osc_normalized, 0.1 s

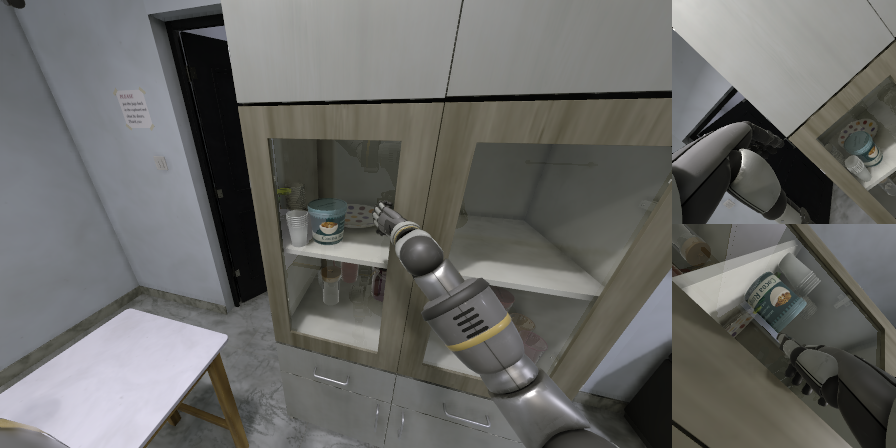R 702 12 1258, 96 -29 4, 29 96 0, 0, tips 54 81 67, 20 68 88, 4 70 93, -11 66 89, -26 57 76. L 356 377 1609, 43 4 -90, -90 -4 -43, 81, tips 13 10 103, 18 -89 104, 3 -89 105, -11 -90 102, -24 -88 86. Camera 134 25 1483, 88 25 -41, 27 -96 0

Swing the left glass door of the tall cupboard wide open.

[0.009, -0.055, -0.003, 0.000, 0.000, 0.000, 1.00, 0.000, 0.000, 0.000, 0.000, 0.000, 0.000, 0.000, 0.000, 0.000, 0.000, 0.000, 0.000, 0.000, 0.000, 0.000, 0.000, 0.000, 0.000, 0.000, 0.000, 0.000, -1.00, 0.000, 0.000, 0.000, 0.000, 0.000, 0.000, 0.000, 0.000, 0.000, 0.000, 0.000, 0.000, 0.000, 0.000, 0.000]
